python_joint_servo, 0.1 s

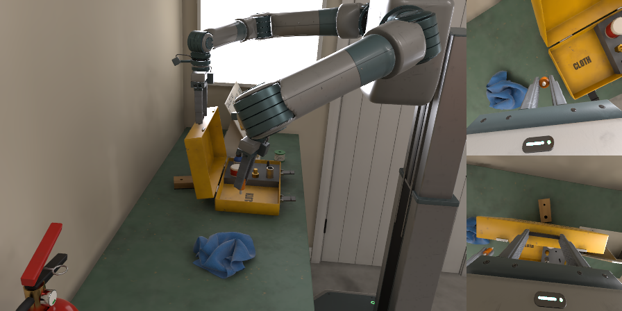R joints 83 26 -91 88 84 -86 62, 652 -117 277, -1 0 -100, 1 -100 0, 80. L joints 70 37 -106 126 -135 74 -102, 481 126 148, 25 -9 -97, -34 -94 0, 25. Torso joints 903. Base. Camera 380 1326 738, 10 -92 -38, -99 -12 3
right.servo_j([1.448, 0.458, -1.595, 1.544, 1.469, -1.493, 1.085])
right.gripper.move(0.080)
left.servo_j([1.229, 0.653, -1.856, 2.190, -2.361, 1.283, -1.779])
left.gripper.move(0.025)
torso.move(0.903)
base.move(0.000, 0.000, 0.000)

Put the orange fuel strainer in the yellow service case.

right.servo_j([1.443, 0.434, -1.593, 1.479, 1.463, -1.485, 1.045])
right.gripper.move(0.070)
left.servo_j([1.200, 0.477, -1.830, 2.159, -2.358, 1.381, -1.672])
left.gripper.move(0.019)
